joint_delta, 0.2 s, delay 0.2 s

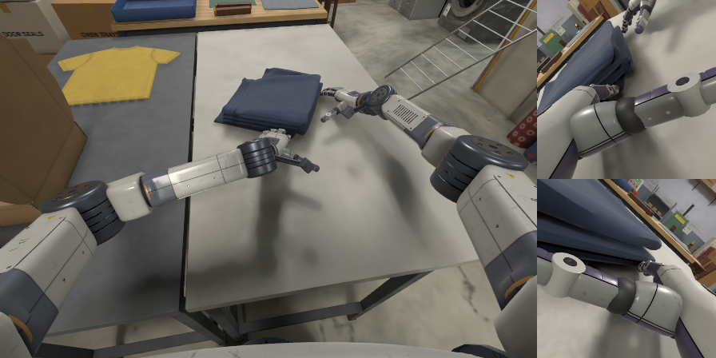R joints 70 26 -79 31 119 -25 -47, 825 -268 -17, 33 14 -93, 86 37 36, 96, tips 122 1 32, 21 132 109, 4 139 114, -16 133 108, -36 119 90. L joints 59 16 -78 93 16 -65 63, 607 -59 -10, 24 -8 -97, -92 30 -25, 96, tips 122 -2 32, 24 -129 111, 6 -136 116, -15 -134 108, -35 -118 91. Torso joints 611. Base. Head -3 52. Camera 124 -4 516, 62 -3 -78, -5 -100 0

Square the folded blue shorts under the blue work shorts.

R500481516464508487471500t500500499i509499501m500500500r500500500l500499501 L504493500485513506490500t499502500i500497497m502501501r500501501l500499501 B500500500
